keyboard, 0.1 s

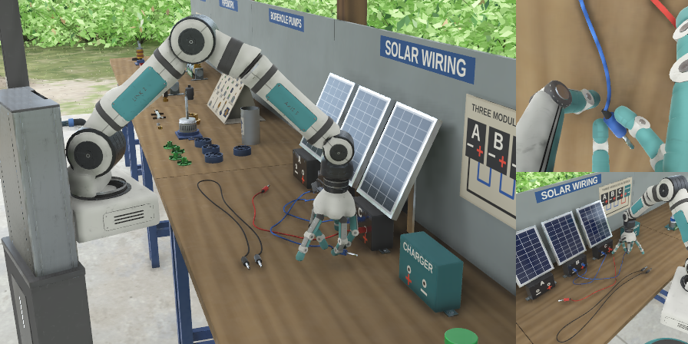R 157 677 1492, -6 100 4, 84 7 -54, 24, tips 0 -17 145, 101 -33 139, 14 16 146, -14 16 145, -99 -32 140. Base. Camera 719, -1 31 95, 100 3 0

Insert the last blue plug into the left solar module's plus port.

> a2 r6 s1 x2 index -1 0 0
